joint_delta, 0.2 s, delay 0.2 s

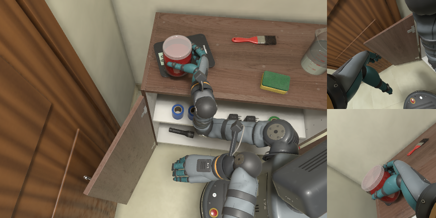R joints 54 12 -2 126 -65 -109 85, 404 -405 498, 78 -58 -24, -60 -80 0, 88, tips 14 -4 125, 20 100 126, 3 99 125, -13 96 122, -28 95 107. L joints 135 10 -85 112 100 -93 102, 319 -55 409, 0 0 -100, -100 0 0, 96, tips 15 12 123, 21 -106 124, 4 -106 125, -13 -107 122, -28 -104 102. Torso joints 429. Camera 369 88 1168, 9 -40 -91, -99 -14 -4

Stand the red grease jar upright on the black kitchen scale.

R473517623435462609544485t503539501i500480502m501486499r500495501l500500500 L499501499503499501502500 T501
